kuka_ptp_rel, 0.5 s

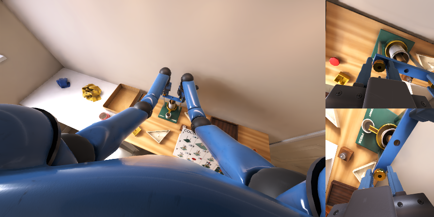R joints -15 36 61 0 -98 -100, 623 -64 230, -1 0 -100, 91 42 0, 35. L joints -13 43 50 0 -93 10, 657 81 231, 0 0 -100, -5 -100 0, 36. Torso joints 833. Base. Camera 96 10 962, 49 8 -87, 15 -99 0

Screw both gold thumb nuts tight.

R: PTP_REL {A1 0.04, A2 -0.32, A3 0.60, A4 -0.06, A5 0.01, A6 9.05}
R: GRIP(18.7)
L: PTP_REL {A1 0.18, A2 -0.21, A3 0.39, A4 0.42, A5 -0.01, A6 -9.45}
L: GRIP(18.6)
